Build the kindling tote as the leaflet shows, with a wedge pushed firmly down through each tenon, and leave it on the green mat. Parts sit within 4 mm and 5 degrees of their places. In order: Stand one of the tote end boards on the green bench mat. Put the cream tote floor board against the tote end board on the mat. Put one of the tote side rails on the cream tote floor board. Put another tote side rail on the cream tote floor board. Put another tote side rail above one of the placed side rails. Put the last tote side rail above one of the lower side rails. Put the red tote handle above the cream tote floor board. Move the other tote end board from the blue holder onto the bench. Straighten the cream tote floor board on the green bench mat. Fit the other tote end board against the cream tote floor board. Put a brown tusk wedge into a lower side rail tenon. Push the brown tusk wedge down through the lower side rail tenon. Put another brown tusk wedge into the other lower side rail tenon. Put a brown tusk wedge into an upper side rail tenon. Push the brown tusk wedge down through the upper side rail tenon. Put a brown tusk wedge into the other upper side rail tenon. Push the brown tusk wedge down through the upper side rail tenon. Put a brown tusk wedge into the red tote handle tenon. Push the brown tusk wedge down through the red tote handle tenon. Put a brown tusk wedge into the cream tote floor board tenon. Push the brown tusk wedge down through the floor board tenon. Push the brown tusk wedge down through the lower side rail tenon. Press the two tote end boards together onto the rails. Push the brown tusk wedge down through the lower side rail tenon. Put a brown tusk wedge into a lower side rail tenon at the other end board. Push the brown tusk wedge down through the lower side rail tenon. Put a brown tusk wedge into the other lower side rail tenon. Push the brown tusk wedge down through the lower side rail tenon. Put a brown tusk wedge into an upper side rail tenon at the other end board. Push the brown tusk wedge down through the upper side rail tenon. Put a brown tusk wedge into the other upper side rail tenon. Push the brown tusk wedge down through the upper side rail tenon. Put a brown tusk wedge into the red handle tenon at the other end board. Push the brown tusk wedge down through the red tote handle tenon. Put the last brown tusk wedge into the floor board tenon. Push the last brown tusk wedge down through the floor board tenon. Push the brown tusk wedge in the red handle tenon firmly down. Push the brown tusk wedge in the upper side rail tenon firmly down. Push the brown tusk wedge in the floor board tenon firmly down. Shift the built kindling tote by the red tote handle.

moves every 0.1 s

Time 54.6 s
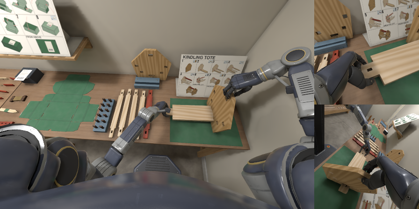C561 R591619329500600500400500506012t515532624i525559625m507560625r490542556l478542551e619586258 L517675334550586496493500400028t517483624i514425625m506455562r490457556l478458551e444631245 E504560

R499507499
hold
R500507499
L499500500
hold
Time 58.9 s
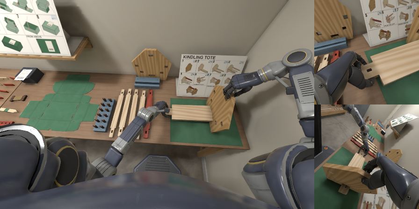C561 R591619329496600500401496510012t515532624i525559625m507559625r490542556l478542551e619587257 L517675335551586497492501400032t516486624i514422625m506455562r490457556l478458551e444631245 E504560

Lt500507500i500493500m500501503r500501502l500501501
Li501493500m500501507r500504504l500500503
Lm500502507r500501505l500501503
Lt500501500m500500506r500501503l501503504
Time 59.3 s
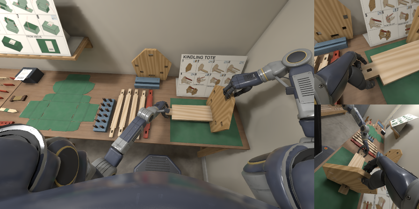C561 R591619329496600500401496510012t515532624i525559625m507559625r490542556l478542551e619587257 L517675335551586497492501400041t515493625i515415625m506457569r490459560l478459554e444631245 E504560

Lm500500505r500499505l501502505
L499496500l500500503
L496490500m500500503l500500503
L493484500501503500500r500500502
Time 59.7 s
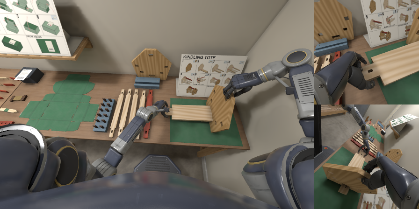C561 R591619329496600500401496510012t515532624i525559625m507559625r490542556l478542551e619587257 L516673335551586497492501400042t516492625i515415625m506457574r490459564l478460558e444631245 E504560

L489478500502506501500
L486478501503509503500r500501501
L486483500503513504500r500501501
L486486500504516504500
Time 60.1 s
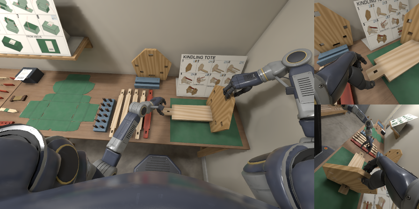C561 R591619329496600500401496510012t515532624i525559625m507559625r490542556l478542551e619587257 L510665335547588494478505403042t516492625i515415625m506457574r490459566l478461559e445631244 E504560

L486486501505517504500
L486487501505516504500
L486488500504516504500
R501506499 L486487500504516504500e491499514
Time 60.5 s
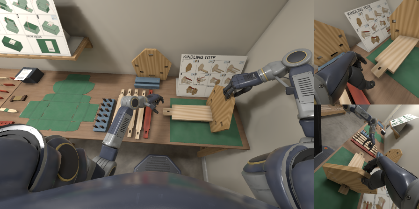C561 R591619329496600500401496510012t515532624i525559625m507559625r490542556l478542551e619587257 L504659335539591489454510412042t516492625i515415625m506457574r490460566l478461559e444631248 E504560

L487488500504516504500
L489490500504513504500
L493493499502509503500
L496496499501505501500
